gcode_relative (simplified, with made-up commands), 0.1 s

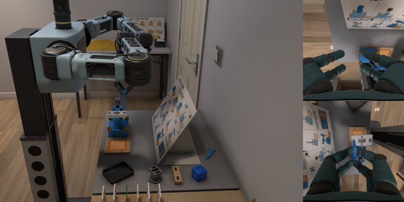R 290 -8 1083, -4 -8 -100, -100 0 4, 1, tips 19 -6 130, 19 12 130, -19 3 130, -19 -7 130. L 384 200 1039, 0 0 -100, 0 -100 0, 34, tips 18 25 109, 19 -25 110, -19 -25 110, -19 25 109. Base. Camera 321 -1143 1572, 7 90 -43, 100 -7 2

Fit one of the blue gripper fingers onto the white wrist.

T1 G91 G1 X-1.0 Y-0.8 Z-2.0 A1.0 B0.0 C0.5 S0.0
T2 G91 G1 X0.0 Y0.0 Z0.0 A0.0 B0.0 C0.0 S34.4
